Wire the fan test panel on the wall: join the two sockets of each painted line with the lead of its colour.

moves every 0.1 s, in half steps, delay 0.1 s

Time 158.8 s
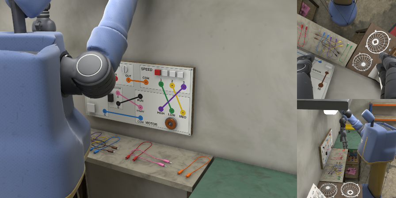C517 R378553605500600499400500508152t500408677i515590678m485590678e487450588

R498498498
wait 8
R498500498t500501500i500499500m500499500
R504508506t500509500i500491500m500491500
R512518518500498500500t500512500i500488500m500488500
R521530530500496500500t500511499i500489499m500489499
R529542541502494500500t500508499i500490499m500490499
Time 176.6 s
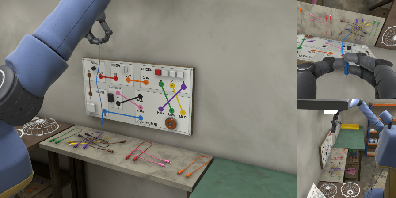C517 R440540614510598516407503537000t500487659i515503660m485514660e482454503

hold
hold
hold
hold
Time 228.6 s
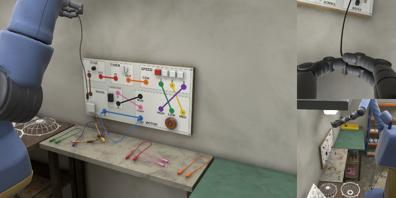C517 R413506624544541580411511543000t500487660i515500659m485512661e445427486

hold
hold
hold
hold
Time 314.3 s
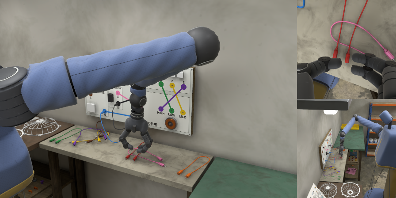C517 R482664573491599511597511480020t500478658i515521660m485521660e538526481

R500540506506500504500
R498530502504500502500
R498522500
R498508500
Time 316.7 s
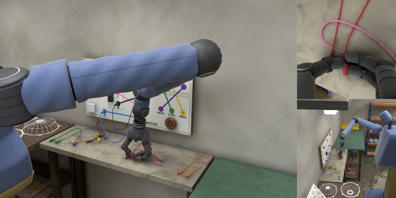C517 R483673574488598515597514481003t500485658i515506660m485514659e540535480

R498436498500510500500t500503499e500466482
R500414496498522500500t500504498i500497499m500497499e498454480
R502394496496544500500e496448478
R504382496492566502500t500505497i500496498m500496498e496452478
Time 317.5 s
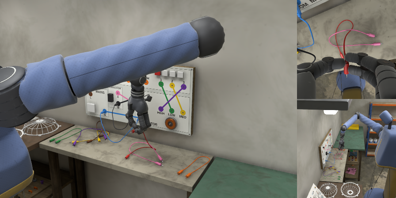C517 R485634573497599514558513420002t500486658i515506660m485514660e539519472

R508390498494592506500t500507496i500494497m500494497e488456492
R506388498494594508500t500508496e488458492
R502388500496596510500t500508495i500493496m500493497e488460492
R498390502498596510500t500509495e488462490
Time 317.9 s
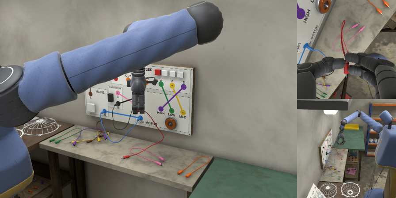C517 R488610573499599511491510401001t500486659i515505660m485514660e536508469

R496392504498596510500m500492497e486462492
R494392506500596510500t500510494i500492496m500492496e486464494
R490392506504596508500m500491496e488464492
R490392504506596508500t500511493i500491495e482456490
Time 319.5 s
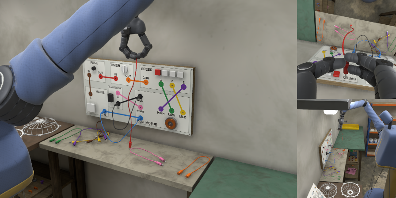C517 R486552575509598516407502537000t500487660i515504660m485513660e514465459

R494496500t500518488i500486491m500485492
R492496500
R492496500t500519487i500485491m500484491
hold
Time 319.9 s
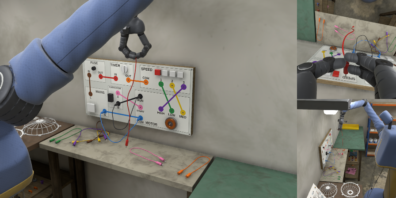C517 R485552575509598516407503537000t500487660i515504660m485514661e514465459

hold
Rt500520485i500484489m500483490
hold
Rt500521485m500482490
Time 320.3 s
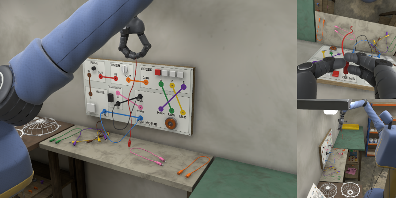C517 R485552575509598516407503537000t500487660i515503661m485513661e514465460

Rt500521484
Rt500522484i500483488m500481489
hold
hold
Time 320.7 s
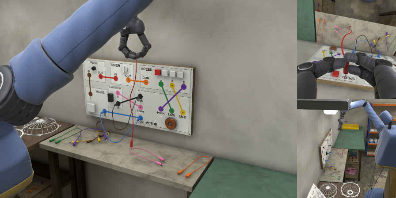C517 R485552575509598516407502537000t500487660i515503661m485513661e514465460

Rt500523482m500480488
Ri500482487
hold
hold
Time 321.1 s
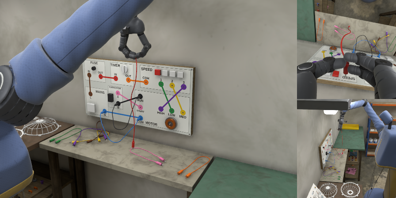C517 R485552575509598516407502537000t500488660i515503661m485513661e514465460

Rt500524481i500481486m500479487
Rt500525481
Rt500525480m500478487
hold
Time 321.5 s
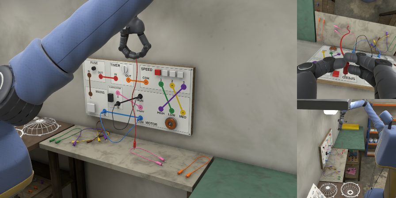C517 R485552575509598516407502537000t500488660i515503660m485513661e514465460

hold
Rm500478486
hold
hold
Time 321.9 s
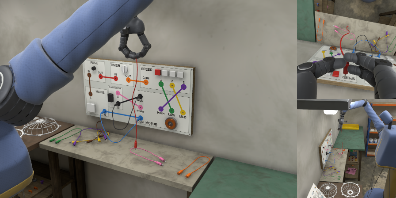C517 R485552575509598516407502537000t500488660i515503660m485513661e514465460

hold
hold
hold
hold
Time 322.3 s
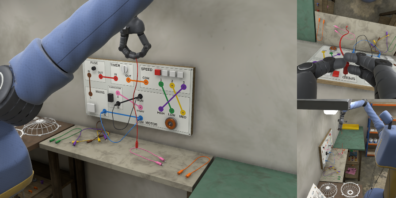C517 R485552575509598516407502537000t500488660i515503660m485513661e514465460

hold
hold
hold
hold
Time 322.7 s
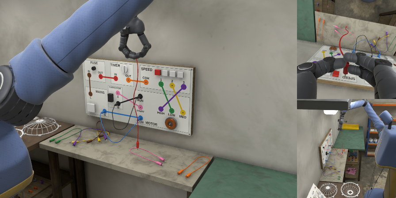C517 R485552575509598516407502537000t500488660i515502660m485513661e514465460

hold
hold
hold
hold
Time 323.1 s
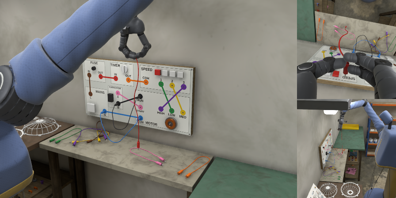C517 R485552575509598516407502537000t500488660i515502660m485513661e514465460

hold
hold
hold
hold
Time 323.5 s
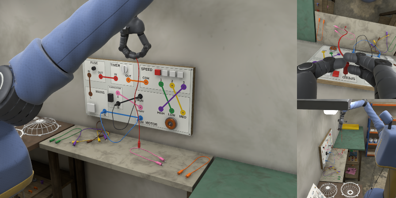C517 R485552575509598516407502537000t500488660i515502660m485513661e514465460

hold
hold
hold
hold
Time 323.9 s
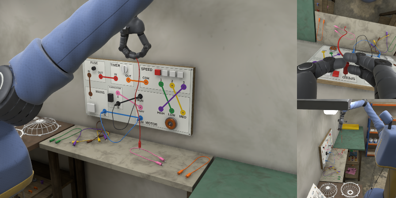C517 R485552575509598516407502537000t500488660i515502660m485513661e514465460

hold
hold
hold
hold
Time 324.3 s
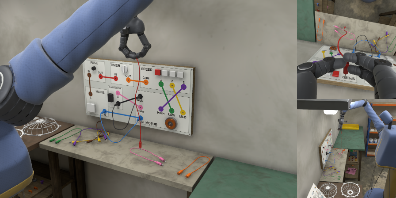C517 R485552575509598516407502537000t500488660i515502660m485513661e514465460

hold
hold
hold
hold
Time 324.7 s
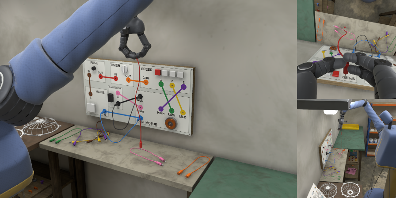C517 R485552575509598516407502537000t500488660i515502660m485513661e514465460

hold
hold
hold
hold
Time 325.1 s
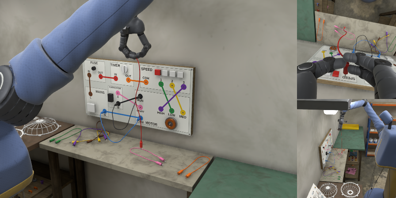C517 R485552575509598516407502537000t500488660i515502660m485513661e514465460

hold
hold
hold
hold
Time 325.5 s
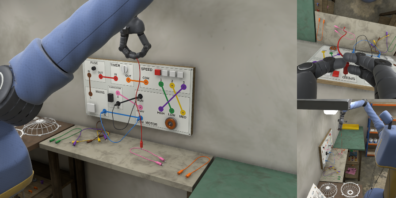C517 R485552575509598516407502537000t500488660i515501660m485513661e514465460

R486498502e496494500
R474498504e486484504
R460498507e478476508
R450498513502500498500e478478516
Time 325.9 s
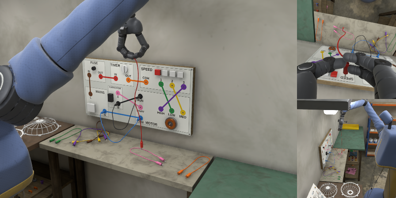C517 R482552576509598516407502537000t500488660i515501660m485513661e512463460

R440500519e481486528
R432502525e481492540
R421504530e477492550
R409504534e471490555
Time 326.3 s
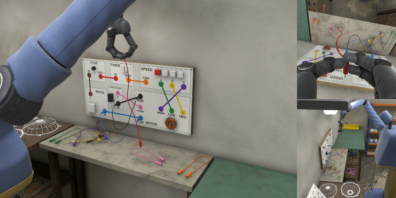C517 R466553582510598517407503538000t500488660i515501660m485513661e504457470

R403502532502498500500e467488555
R403502530e467490555
R405502530e465492557
R407504530e463494557
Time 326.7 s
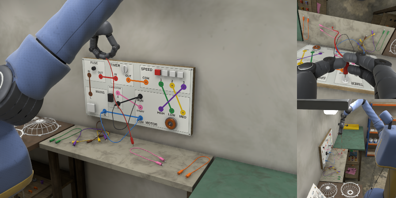C517 R445554589510598517407503537000t500488660i515501660m485513661e494453483

R415504528502500500500e465496551
R426502525e467496545
R438500519e473498537
R450502517e479502532
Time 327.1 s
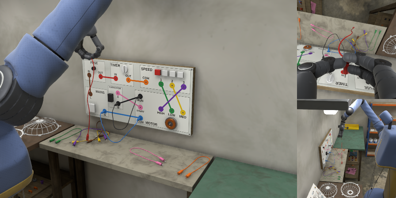C517 R431555594511598518407504538000t500488660i515501660m485513661e487452492

R464516517e489510532
R476534520e497518536
R490556526e505530540
R499576530e509540548
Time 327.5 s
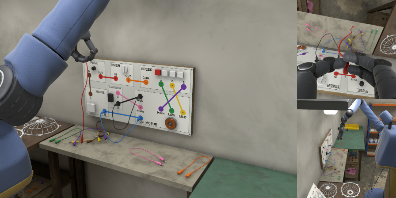C517 R424561599511598518407503538000t500488660i515501660m485513661e483453499

R501594540500500496500e499546566
R495598550498500492500e474544584
R485568556492502484500
R475530556490504476500
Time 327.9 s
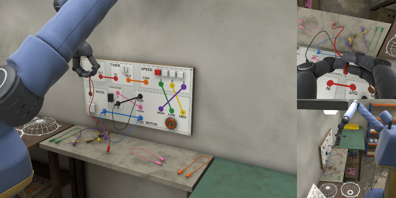C517 R425581609515598515408508538000t500488660i515500660m485513661e480461514

R469512555489504474500
R473512555489506474500
R491514566490504476500e378518578
R505514574492502480500e393526566
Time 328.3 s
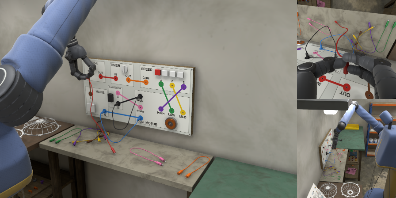C517 R420585622533594505413528540000t500488660i515500660m485513661e455463533

R513512562496502488500e419518544
R513508540e446504521
R510500516e474496508
R502496502
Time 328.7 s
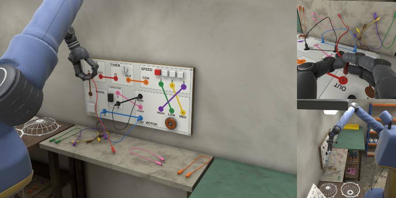C517 R423589634539592502416536540000t500488660i515500660m485513661e437465542

hold
hold
hold
hold
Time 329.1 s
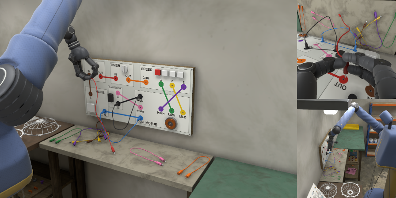C517 R423588634539592503415535540000t500488660i515500660m485513661e436465542

R498498498
R500498498
R500498500
hold
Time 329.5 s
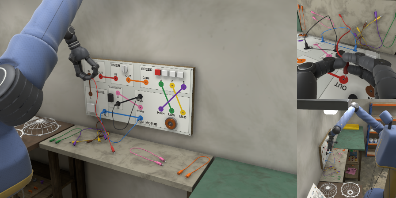C517 R424588634539592503415535540000t500488660i515500660m485513661e436465542

hold
hold
R504502506
R512508516500502500500
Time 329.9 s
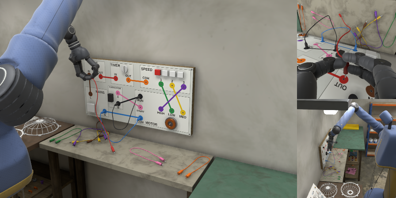C517 R424589634539592503415535540000t500488660i515500660m485513661e436465542

R518512522500504500500
R520514522502504500500
R514510516
R508506510
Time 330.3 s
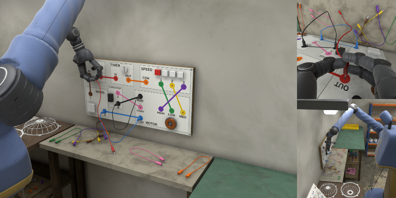C517 R428592639539592502416535543000t500488660i515500660m485513661e437469545

R504504506
R502504506
R504504508
R504502508
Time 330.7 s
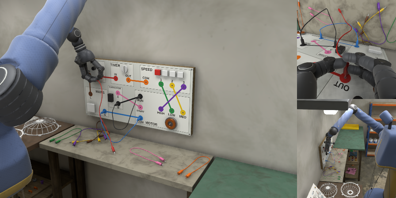C517 R430593641539592502416535543000t500488660i515501660m485513661e438470546

R504500506
hold
hold
hold
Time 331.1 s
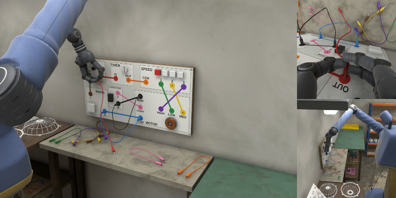C517 R430594641539592503416535543000t500488660i515501660m485513661e438471547

hold
R498486502
R494478502
R496476504
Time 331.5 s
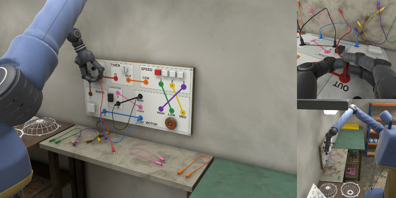C517 R429593641539592503416535543000t500488660i515501660m485514661e438471547

R496480508
R500486512e482504508
R504488514t500525480m500477485
R506490518
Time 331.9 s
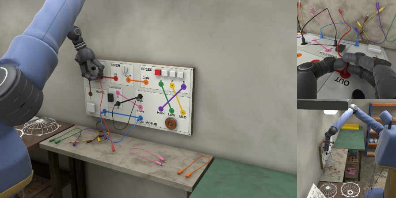C517 R429591642539592501416535543000t500488660i515501660m485514662e436470546

R508492520m500476485
R504494516
R504496514
hold
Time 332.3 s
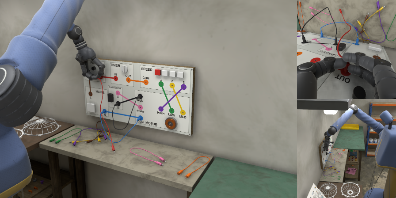C517 R430590643539592501416535543000t500488660i515501660m485514662e435471547

hold
hold
hold
hold
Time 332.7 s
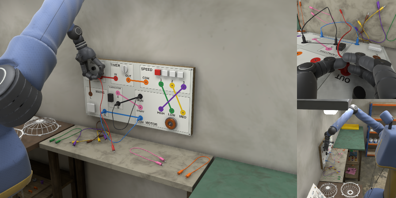C517 R430590643539592501416535543000t500488660i515501660m485514662e435471547

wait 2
R500496506t500522482i500487489m500479486
R498498500t500509492i500501496m500491493
R498498498t500494499i500515500m500503497
Rt500489500i500519501m500506498
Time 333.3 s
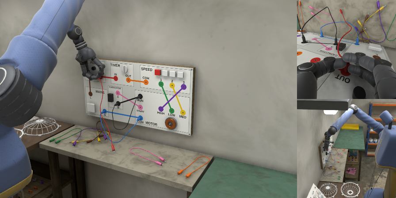C517 R430590643539592502416535543000t500488660i515502659m485514662e435470547

Rt500488501i500519502m500507499
R494494496t500493500i500515502
R484484486t500499499i500504501m500502500
R474474476i500499500
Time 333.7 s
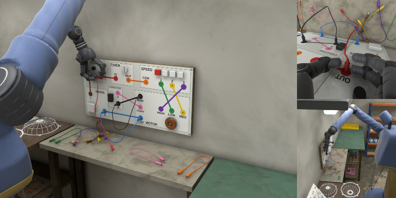C517 R430590643539592502416535543022t500477659i515522660m485521660e436470546

R465474455i500497500
R463480439500502500500e502474478
R479492434498510502500e514480480
R501502436498520504500e518482478
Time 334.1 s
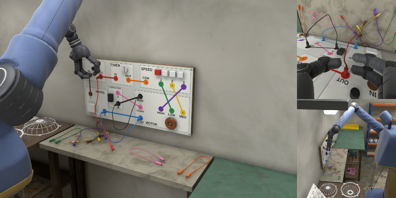C517 R424586634540592503417535543021t500478658i515521660m485521660e436464541

R533514441500530506500e532488479
R559522439500542508500e564506481
R579528432502552512500e602522478
R589534424504558512500e625530468
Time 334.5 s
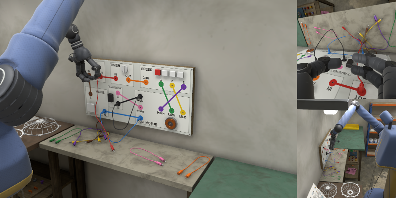C517 R432589618534594493430530565020t500478658i515521660m485521660e452462534

R581530428504554512500e617530464
R567524437504548510500
R561522441504546508500e609544462
R573530437504550506500
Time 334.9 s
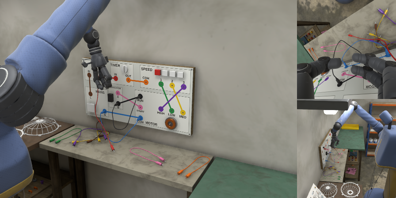C517 R448596605523596486455523586020t500478658i515521660m485521660e471466527

R587542430506556508500
R593556434510558508500
R595568440510556506500e613566426
R593576448508554504500e597568432
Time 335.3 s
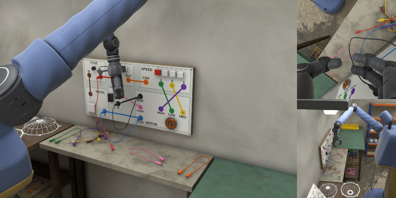C517 R467606590511598484493517598020t500478658i515521660m485521660e500479512

R589578454510552502500e591574430
R589582456510550502500e585576428
R591580454510550502500e579576424
R591582454512552500500e572576421
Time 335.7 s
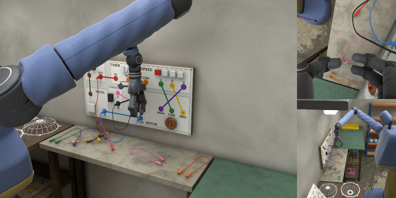C517 R487624580502599488533510594020t500478658i515521660m485521660e520494496

R587580456512550498500
R577568461510542496500e561594425
R565558467508536496500e555600431
R548544475506528498500
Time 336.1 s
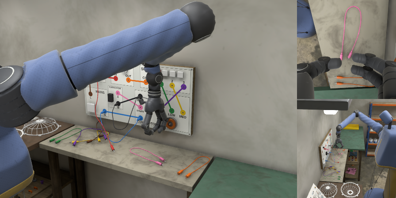C517 R509643570499600497567503574020t500478658i515521660m485521660e537517475

R530528483504520498500
R512512492504510498500
R502502498502502498500
hold
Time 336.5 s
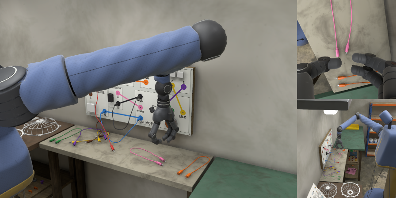C517 R515649567499600500576501565020t500478658i515521660m485521660e540521470

hold
R494510502
R490526506
R486542512e506548518
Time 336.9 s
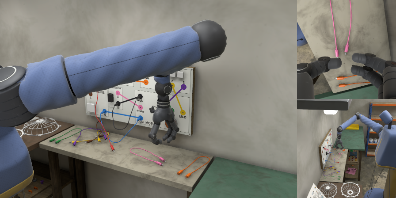C517 R515652567499600500576501565020t500478658i515521660m485521660e540523472

R486554516e506564524
R486566514e501554528
R484566514502500498500e497540530
R488552510e498536524
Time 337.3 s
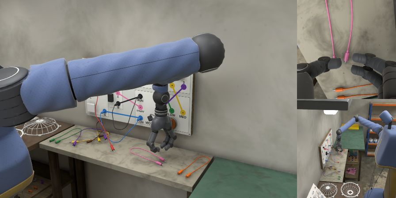C517 R513663570499600499576501565020t500478658i515521660m485521660e540532477

R492540504e504542506
R496528500e506548498
R498520498e506540494
R498510498
